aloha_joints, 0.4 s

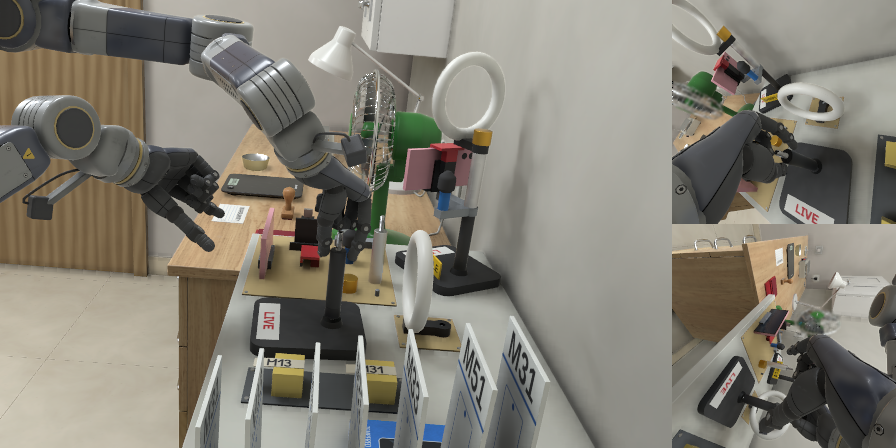R joints 34 47 -82 114 41 -54 -52, 449 61 149, 74 19 -64, -25 97 0, 72, tips 15 -12 123, 15 106 124, 6 44 74, -10 40 66, -21 39 60. L joints 7 86 -92 60 52 -99 108, 614 102 127, -1 1 -100, -56 -83 0, 2, tips 1 -34 124, 31 -58 126, 7 -45 69, -10 -42 62, -21 -41 56. Torso joints 580. Camera 733 -658 453, -15 92 -35, 98 20 9
[0.120, 1.493, -1.602, 1.048, 0.909, -1.731, 1.878, 0.02, 0.001, -0.034, 0.124, 0.031, -0.058, 0.126, 0.007, -0.045, 0.069, -0.010, -0.042, 0.062, -0.021, -0.041, 0.056, 0.591, 0.823, -1.430, 1.994, 0.708, -0.938, -0.899, 0.75, 0.015, -0.012, 0.123, 0.015, 0.106, 0.124, 0.006, 0.044, 0.074, -0.010, 0.040, 0.066, -0.021, 0.039, 0.060, 0.580]

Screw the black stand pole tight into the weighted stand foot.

[0.120, 1.493, -1.602, 1.048, 0.909, -1.730, 1.878, 0.15, 0.017, -0.027, 0.124, 0.015, -0.066, 0.125, 0.007, -0.045, 0.069, -0.010, -0.042, 0.061, -0.021, -0.041, 0.056, 0.591, 0.823, -1.430, 1.994, 0.708, -0.938, -0.899, 0.75, 0.015, -0.012, 0.123, 0.016, 0.106, 0.124, 0.006, 0.044, 0.075, -0.010, 0.040, 0.066, -0.021, 0.039, 0.060, 0.580]
